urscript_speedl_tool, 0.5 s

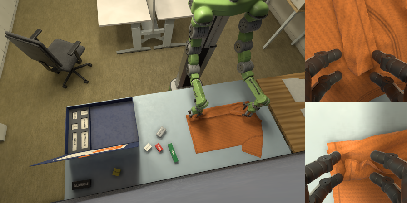R 406 1393 525, 0 100 0, 98 0 18, 41, tips 18 -29 147, 18 28 147, -18 29 147, -18 -28 147. L 883 1393 550, 0 100 0, 37 0 93, 42, tips 19 29 146, 18 -29 147, -18 -29 147, -18 29 147. Base. Camera 1459, 2 91 42, 100 -2 0

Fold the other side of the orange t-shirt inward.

speedl(in_tool([0.000, -0.001, -0.030, 0.00, 0.00, 0.00]), a=5) # right
rq_move(146) # right
set_thumb([0.000, -0.014, 0.000]) # right
set_index([0.000, 0.010, 0.000]) # right
set_middle([0.000, 0.014, 0.000]) # right
set_ring([0.000, -0.012, 0.000]) # right
speedl(in_tool([0.000, 0.001, -0.032, 0.00, 0.00, 0.00]), a=5) # left
rq_move(146) # left
set_thumb([0.000, 0.010, 0.000]) # left
set_index([0.000, -0.010, 0.000]) # left
set_middle([0.000, -0.010, 0.000]) # left
set_ring([0.000, 0.010, 0.000]) # left
set_base([0.000, 0.000, 0.000])
